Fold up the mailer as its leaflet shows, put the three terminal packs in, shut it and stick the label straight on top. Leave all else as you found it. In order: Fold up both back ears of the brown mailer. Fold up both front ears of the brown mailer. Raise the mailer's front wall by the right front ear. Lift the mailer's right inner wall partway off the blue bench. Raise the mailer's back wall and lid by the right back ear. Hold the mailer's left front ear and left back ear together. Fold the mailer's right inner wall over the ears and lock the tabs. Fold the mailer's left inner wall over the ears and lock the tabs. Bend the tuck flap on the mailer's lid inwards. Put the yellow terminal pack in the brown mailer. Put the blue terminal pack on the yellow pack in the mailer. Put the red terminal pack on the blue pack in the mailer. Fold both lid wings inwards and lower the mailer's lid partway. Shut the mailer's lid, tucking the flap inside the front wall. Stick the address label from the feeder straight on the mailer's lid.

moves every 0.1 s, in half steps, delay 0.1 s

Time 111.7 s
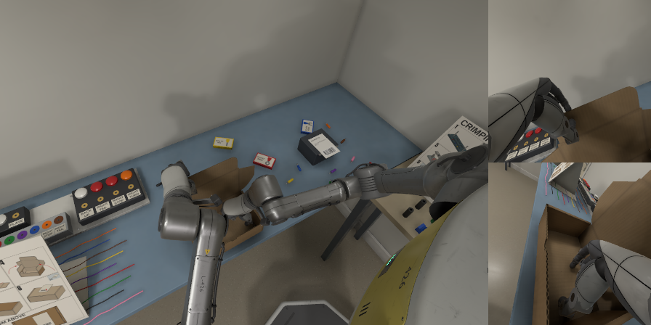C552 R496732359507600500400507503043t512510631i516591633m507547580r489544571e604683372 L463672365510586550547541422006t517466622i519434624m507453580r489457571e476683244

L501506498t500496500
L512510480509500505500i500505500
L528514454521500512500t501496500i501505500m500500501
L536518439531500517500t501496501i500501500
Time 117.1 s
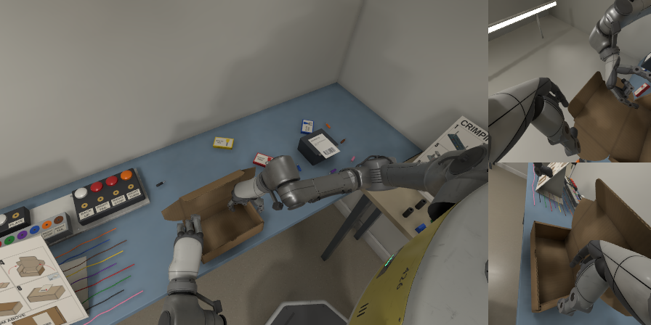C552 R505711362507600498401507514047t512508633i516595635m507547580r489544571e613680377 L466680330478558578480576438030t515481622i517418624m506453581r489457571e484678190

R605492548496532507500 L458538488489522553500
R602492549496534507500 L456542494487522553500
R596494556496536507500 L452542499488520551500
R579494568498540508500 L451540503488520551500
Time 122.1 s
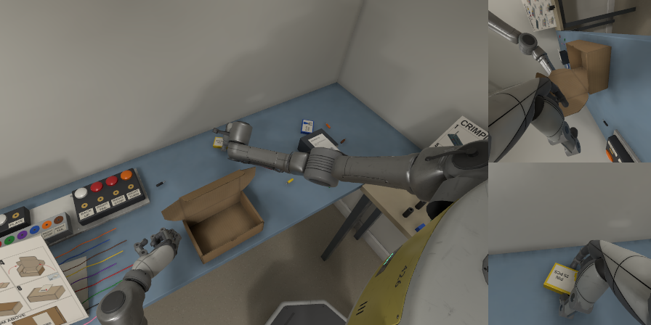C552 R481734458463593505514501599036t513515626i516586628m507547580r489544571e563668374 L439697332458539582411500454030t514481622i517418624m506453581r489457571e453653199

Rt500501501i500499500
Rt500502503i501496501m500500499r500500499
Rt500507503i501493501m500500496r500500497
Rt500509501i501492500
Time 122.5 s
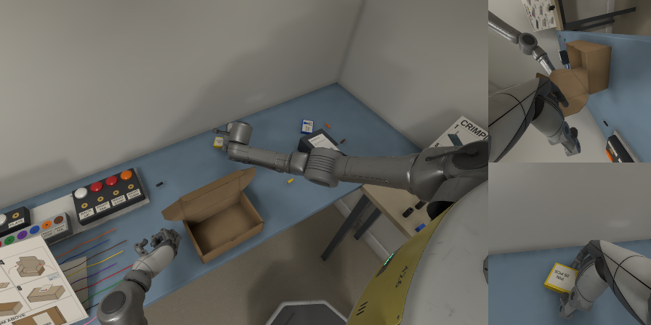C552 R481734458463593505514500599034t514516625i516585626m507547580r489544571e563668374 L439697332458539582411500454030t514481622i517418624m506453581r489457571e453652199

Rt500509499i501492498m500500497r500500497
Rt500509497i501492497m500500497r500500497
R504490499t500508498m500500497r500500497
R502476499t500508498m500500497r500500497
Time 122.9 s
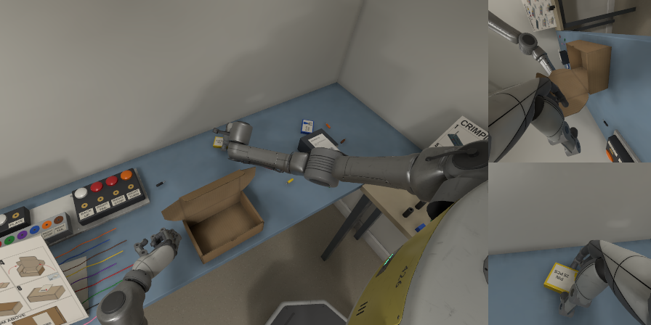C552 R481734458463593505514500599032t514517626i517583626m507547575r489544567e563668374 L439696332458539582411500454030t514481622i517418624m506453581r489457571e453653199

R505450495500498500500t500508499m500500497r500501497e521506512
R509426490500496500500t500508499m500500497r500501497e536512514
R523412477500490500500t500509499i501493499m500500497r500501497e553522511
R536408462500484500500t500509499m500500497
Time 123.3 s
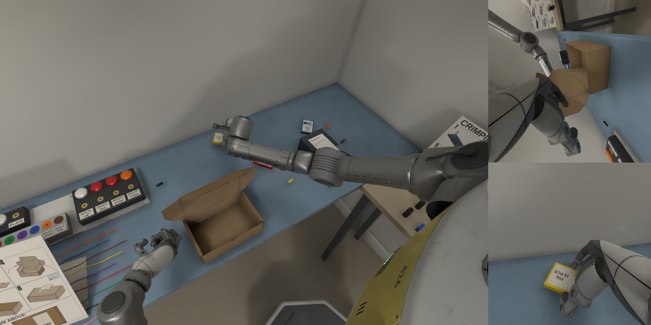C552 R482725457463593505512500599032t514517626i517583625m507547571r489545563e568670375 L439697332458539582411500454030t514481622i517418624m506453581r489457571e453653199

R554430442500482500500t500509499m500501497r500501498
R565456425500482500500t500508499
R573480417498482499500t500508499r499502499e591546473
R574492413498482499500t500508499e592542470
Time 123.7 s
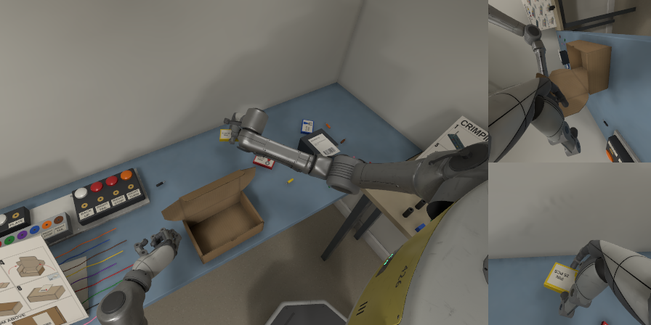C552 R491710446463593501501499600032t514517626i517583625m507548568r489546561e585679373 L439696332458539582411500454030t514481622i517418624m506453581r489457571e453653199

R574498413498482499500t500508499e589536465
R573498410498482499500t500508499e587532462
R572498412498482499500t500508499e587526462
R575498411498482499500t500508499e587522462
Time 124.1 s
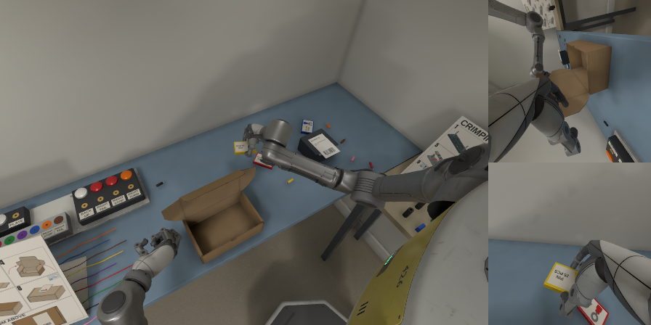C552 R504709429463593497490499600032t514517626i517583625m507548568r488547560e604688365 L439696332458539582411500454030t514481622i517418624m506453581r489457571e453652199

R573498410498482499500t500508499e586516460
R575498411498482499500t500508499e587510458
R574498413498482499500t500508499e587506458
R575498411498482499500t500508499e589500456
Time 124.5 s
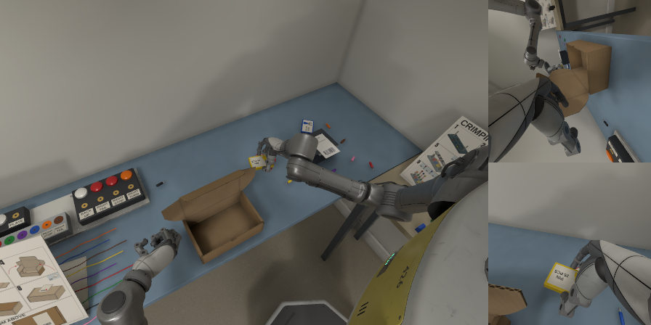C552 R521708409463593492477499597032t514517626i517583625m507548568r488547560e623691356 L439696332458539582411500454030t514481622i517418624m506453581r489457571e453653199

R573498410498482499500t500508499e587494456
R567498409498482499500t500508499e583490455
R541498406498480499500t500508499
R504500404498478499500t500508499
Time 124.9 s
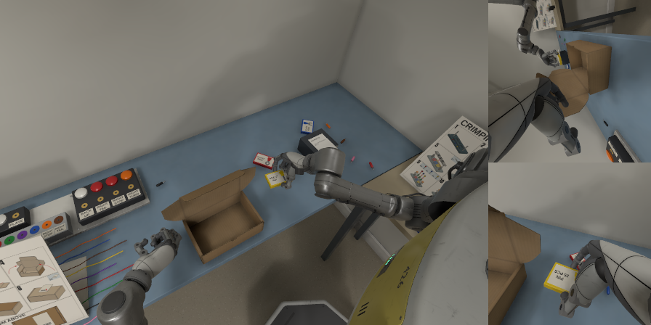C552 R535708390465593487465500594032t514517626i517583625m507548568r488547560e642691346 L439696332458539582411500454030t514481622i517418624m506453581r489457571e453653200

R457504417498478499500t500508499
R421506434498480499500t500508499
R401506445498480499500t500508498
R400504449500482500500e410516518
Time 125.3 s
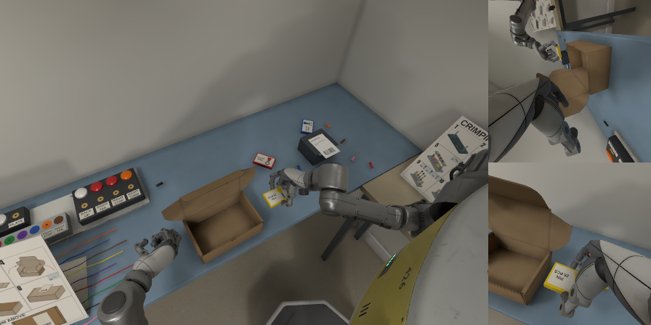C552 R529708373468593482451500587032t514517626i517583625m507548568r488547560e638693342 L439696332458539582411500454030t514481622i517418624m506453581r489457571e453653200

R402502450499482502500e410512516
R404502450499484502500e409508512
R407502453499484502500
R418502458499486502500
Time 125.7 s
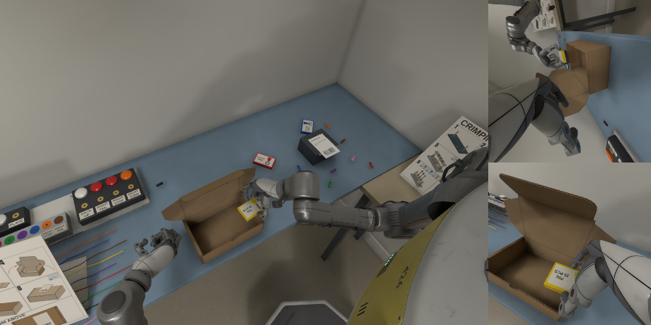C552 R510710363470593478442500581032t514517625i517583625m507548568r488547560e619696345 L439697332458539582411500454030t514481622i517418624m506453581r489457571e453653200

R445502472500490500500
R473500486
R493498496
R502498499499500502500
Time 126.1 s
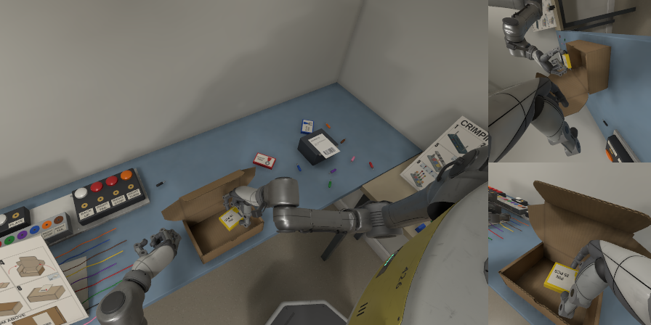C552 R494710355473593476435500576032t514517625i517583625m507548568r488547560e608696345 L439697332458539582411500454030t514481622i517418624m506453581r489457571e453653200

hold
hold
hold
hold
R503498503
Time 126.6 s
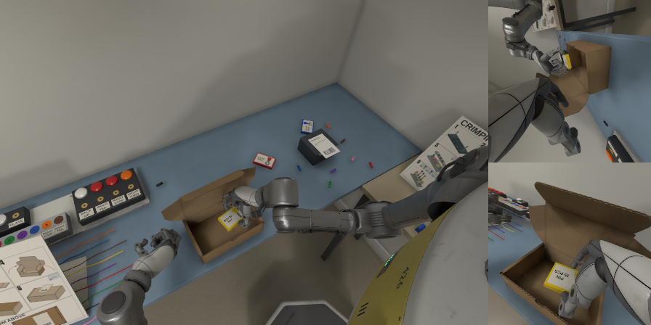C552 R494710355472593476435500576032t514517625i517583625m507548568r488547560e607696345 L439697332458539582411500454030t514481622i517418624m506453581r489457571e453653200

R505498504
hold
hold
hold
R472520496
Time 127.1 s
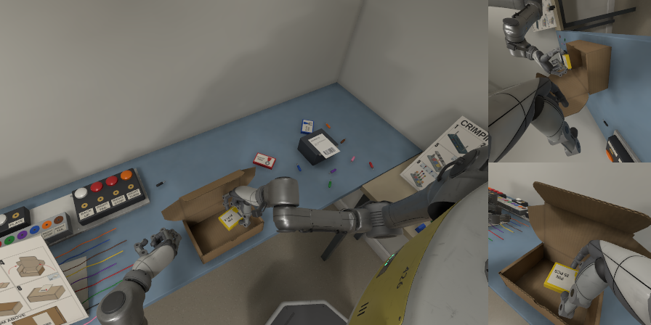C552 R494710356472593476435500576032t514517625i517583625m507548568r488547560e608696345 L439696332458539582411500454030t514481622i517418624m506453581r489457571e453653200

R446544491e460496508
R456568494e477496508
R481580501e503496511
R499574502e512498508
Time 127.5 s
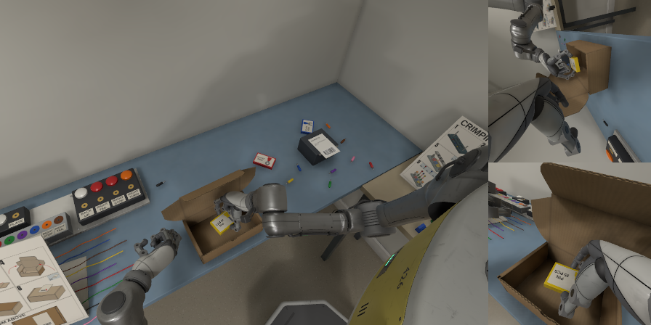C552 R486719355473593476435501576032t514517625i517583625m507548568r488547560e603696346 L439697332458539582411500454030t514481622i517418624m506453581r489457571e453653200

R506556502
R506538500
R502526499t500506499i500495499
Rt500502500i500498500
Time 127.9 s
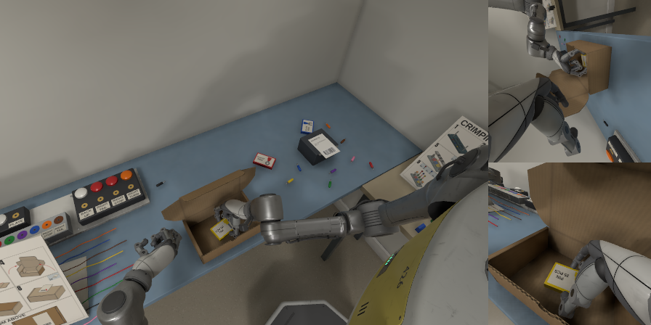C552 R486732355472593476435500576032t514517625i517583625m507548568r488547560e605696346 L439696332458539582411500454030t514481622i517418624m506453581r489457571e453653200

Rt500500501i500500501
Rt500499501i501500501
R504496501t500499501i501501501
Rt500499502i500501502
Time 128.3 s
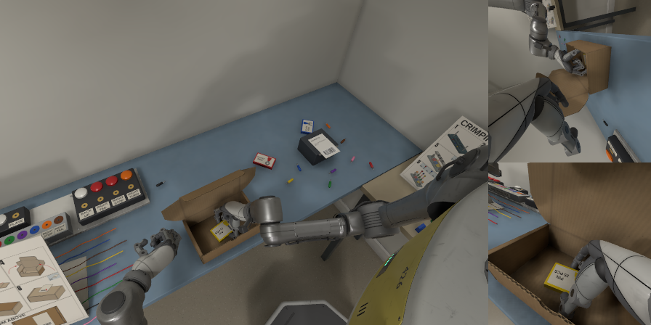C552 R486733355472593476435500576034t514516625i516585626m507548568r488547560e605696345 L439697332458539582411500454030t514481622i517418624m506453581r489457571e453653200

R502496501t500498503i500503504
R502494501t499496505i500505506m500499504r500499503
R502490499i500505504m500499506r501497507
R504472499m500500506r501497507
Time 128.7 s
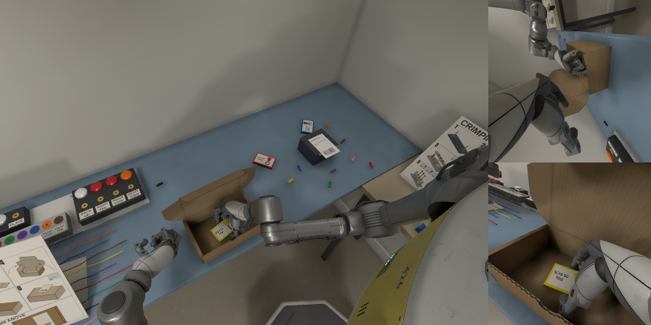C552 R486733355472593476435500576039t513514629i517589631m507548568r488547561e605696345 L439697332458539582411500454030t514481622i517418624m506453581r489457571e453653200

R506448500t500499500m500500507r501498507
R516420500t500498500m500500506e496494522
R529406502i499501501m500499505r500500503e503492528
R555418511505496497500t499497502i499503502m500500503
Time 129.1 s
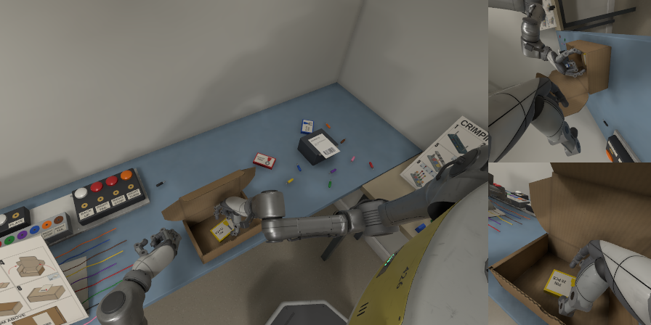C552 R487723355472593476435500576042t512511631i517591633m507547577r490544569e605695347 L439697332458539582411500454030t514481622i517418624m506453581r489457571e453653200

R578440524508492494500t499497502r500500501
R594466535510490493500m500500501
R601482541512490493500
R602490543512490493500e594472543
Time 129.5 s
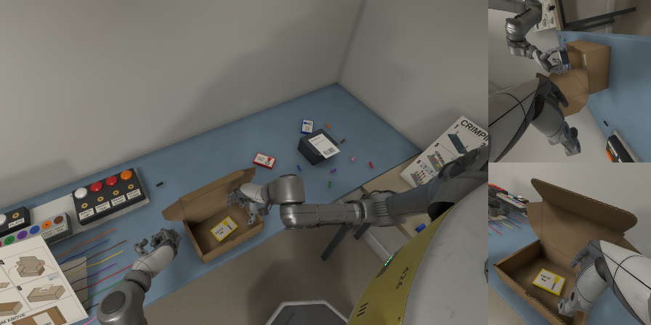C552 R501710359475595480432498573047t512508633i516595634m507547580r490544571e615693354 L439697332458539582411500454030t514481622i517418624m506453581r489457571e453653200

R596492542510490493500
R561494526508492494500
R524498509
R502500501501500498500
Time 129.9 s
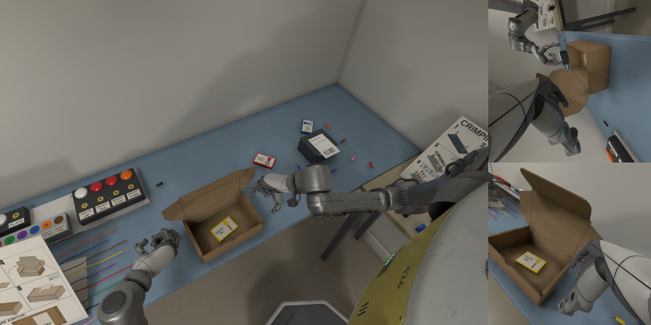C552 R520708367481597486427495568047t512507633i516595635m507547580r490544571e632688361 L439696332458539582411500454030t514481622i517418624m506453581r489457571e453653200

hold
hold
hold
L504496499
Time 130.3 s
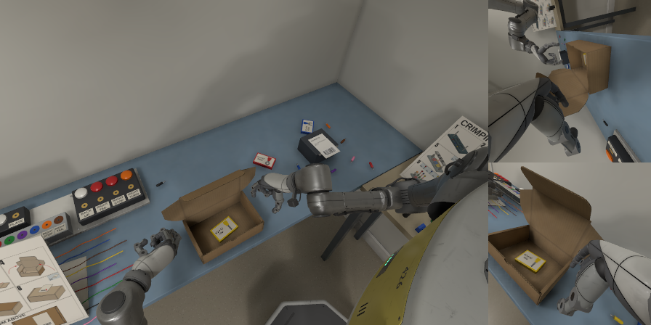C552 R520708367482597486427496568047t512507633i516595635m507547580r490544571e632688361 L439697332458539582411500454030t514481622i517418624m506453581r489457571e453653200

hold
R502498501
hold
hold
hold
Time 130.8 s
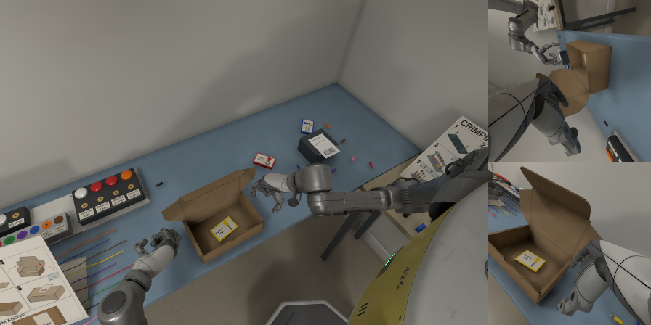C552 R520708368482597486427496568047t512507633i516595635m507547580r490544571e632688361 L439696332458539582411500454030t514481622i517418624m506453581r489457571e453652200

R536496529505496497500
R566496560512492495500
R573496581512490493500
R562500590512488493500e561436557
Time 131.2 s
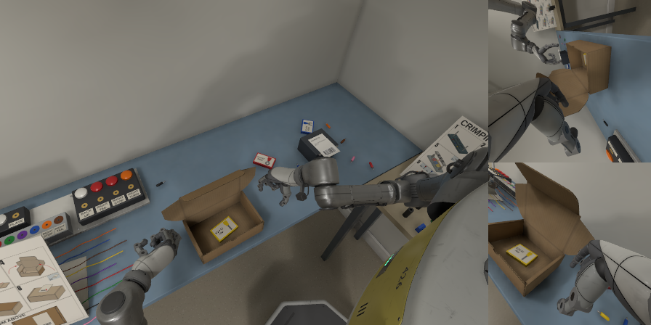C552 R528708376485598490424494565047t512507633i516595635m507547580r490544571e639684364 L439696332458539582411500454030t514481622i517418624m506453581r489457571e453653200

R550500597513488491500e550434558
R545500598514490494500e544436550
R543500597514490494500
R546502596512490493500
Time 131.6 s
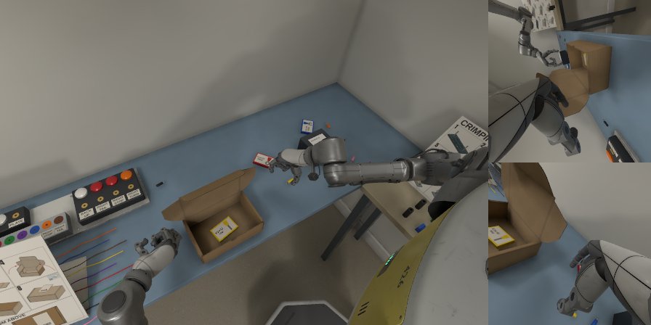C552 R538708396490600498419493558047t512507633i516595635m507547580r490544571e651670375 L439696333458539582411500454030t514481622i517418624m506453581r489457571e453653200

R548500596512492493500
R548500596514492494500
R545500598514490494500
R546500596515490492500
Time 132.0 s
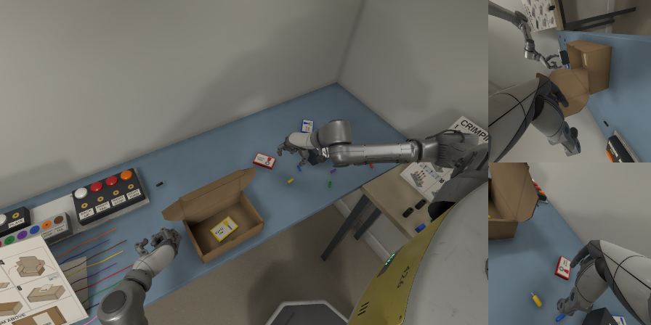C552 R548709417495600507414492551047t512507633i516595635m507547580r490544571e658658383 L439696332458539582411500454030t514481622i517418624m506453581r489457571e453653199

R546500596515490492500
R546500596512490493500
R545500598512490493500
R546500596514490494500
